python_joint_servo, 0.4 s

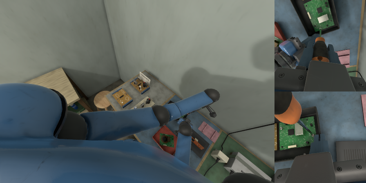R joints 3 -21 116 -17 -55 25, 444 -290 845, 62 -27 -73, -40 -92 0, 2. L joints -52 55 43 0 -97 87, 475 -283 971, 0 0 -100, 58 -82 0, 33. Torso joints 708. Base. Camera 98 22 1622, 54 17 -83, 30 -95 0
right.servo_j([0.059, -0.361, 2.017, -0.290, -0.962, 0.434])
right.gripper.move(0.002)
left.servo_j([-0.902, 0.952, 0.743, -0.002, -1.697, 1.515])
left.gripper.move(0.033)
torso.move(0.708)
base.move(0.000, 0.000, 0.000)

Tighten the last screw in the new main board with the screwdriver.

right.servo_j([0.060, -0.360, 2.017, -0.288, -0.964, 0.433])
right.gripper.move(0.000)
left.servo_j([-0.903, 0.969, 0.705, -0.008, -1.678, 2.341])
left.gripper.move(0.023)
